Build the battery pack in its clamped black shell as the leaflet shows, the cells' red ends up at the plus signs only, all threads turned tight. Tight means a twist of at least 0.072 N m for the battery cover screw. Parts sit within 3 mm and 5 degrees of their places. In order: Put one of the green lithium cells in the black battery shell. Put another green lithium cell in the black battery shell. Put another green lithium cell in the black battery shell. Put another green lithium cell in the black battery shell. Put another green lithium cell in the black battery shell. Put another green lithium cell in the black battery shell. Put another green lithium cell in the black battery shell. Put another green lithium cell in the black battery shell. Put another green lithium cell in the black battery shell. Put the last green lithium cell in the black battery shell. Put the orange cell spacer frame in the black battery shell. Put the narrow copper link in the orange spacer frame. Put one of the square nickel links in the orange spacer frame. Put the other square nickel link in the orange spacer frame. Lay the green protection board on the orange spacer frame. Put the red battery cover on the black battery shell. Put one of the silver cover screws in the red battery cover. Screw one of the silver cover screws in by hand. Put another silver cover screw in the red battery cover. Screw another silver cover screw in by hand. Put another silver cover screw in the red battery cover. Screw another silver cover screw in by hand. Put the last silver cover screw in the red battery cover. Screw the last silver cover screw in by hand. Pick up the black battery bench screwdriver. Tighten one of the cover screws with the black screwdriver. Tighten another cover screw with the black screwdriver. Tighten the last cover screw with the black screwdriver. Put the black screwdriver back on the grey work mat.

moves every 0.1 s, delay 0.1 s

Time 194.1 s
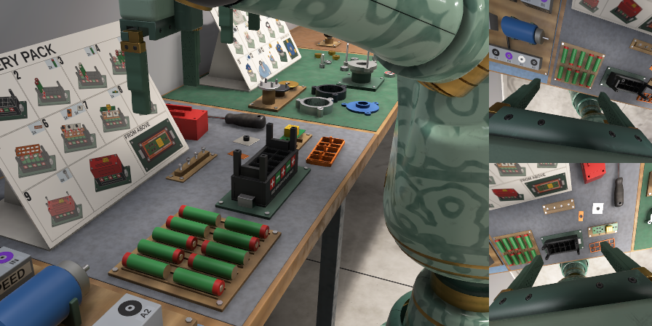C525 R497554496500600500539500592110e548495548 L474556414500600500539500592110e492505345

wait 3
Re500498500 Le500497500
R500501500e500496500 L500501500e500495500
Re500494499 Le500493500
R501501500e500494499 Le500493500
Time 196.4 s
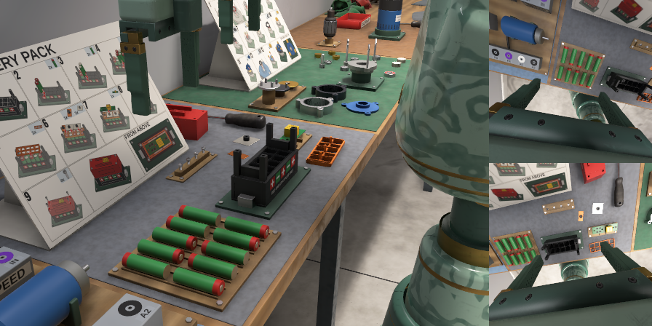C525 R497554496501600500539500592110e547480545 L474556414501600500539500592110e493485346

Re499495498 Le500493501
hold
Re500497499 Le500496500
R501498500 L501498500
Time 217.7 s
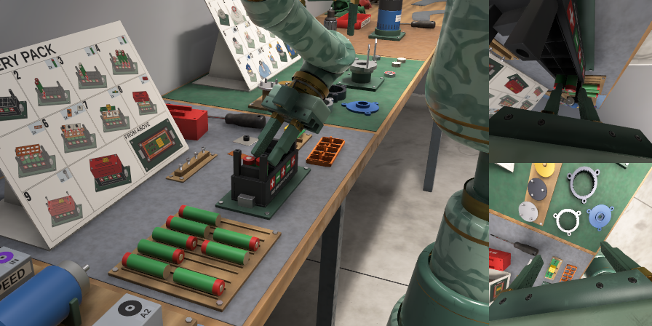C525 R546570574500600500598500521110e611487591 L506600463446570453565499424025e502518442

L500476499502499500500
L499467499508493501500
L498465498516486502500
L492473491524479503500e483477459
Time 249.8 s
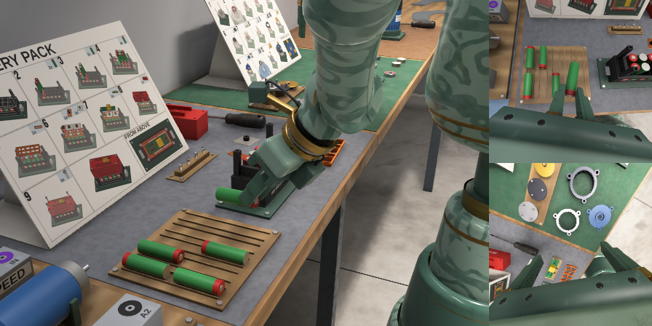C525 R546570574500600500598500521110e611487591 L501592423456584532568508573020e524497352

L500454501488521491500
L500455501488522491500
L500455501488522490500
L501451505485526489500
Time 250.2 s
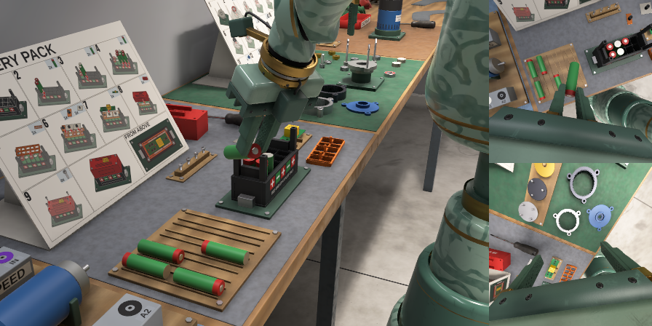C525 R546570574500600500598500521110e611487591 L501572423477593528588508547020e532488347

L503448511481530489500
L506456525479533491500
L508471539478534494500
L511485554476534499500e425532582
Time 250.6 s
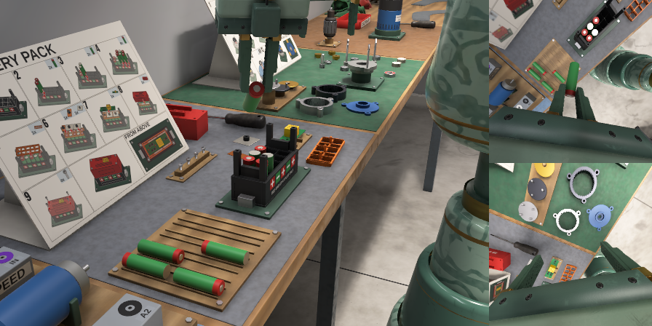C525 R546570574500600500598500521110e611487591 L503555432498600505600502501020e516495359

L512494564476535503500e429520605
L513498569477535507500e445505619
L514500568479534510500e466492619
L514508559481534513500e486493607
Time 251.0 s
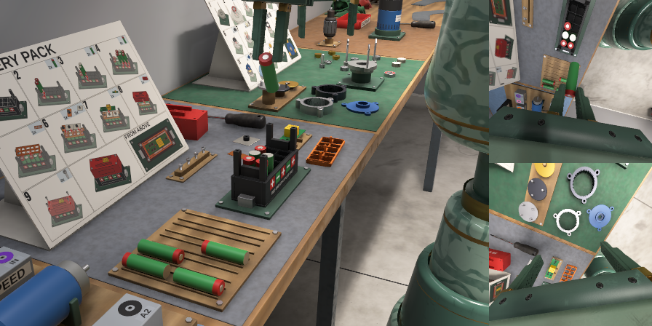C525 R546570574500600500598500521110e611487591 L508554460485596475588501452020e492498405

L512519547482534514500e502500593
L508535531485533516500e510508572
L504548516487532517500e514516554
L502550506490529515500e514526535
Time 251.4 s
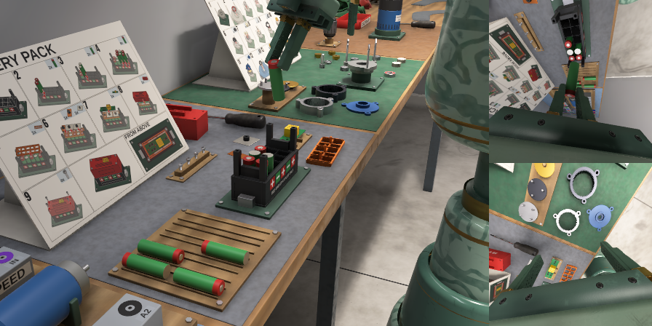C525 R546570574500600500598500521110e611487591 L511567474450581468555502417020e495501438

L501544502492523512500
L501535499495515507500
L501524499498507503500
L501513499500502501500
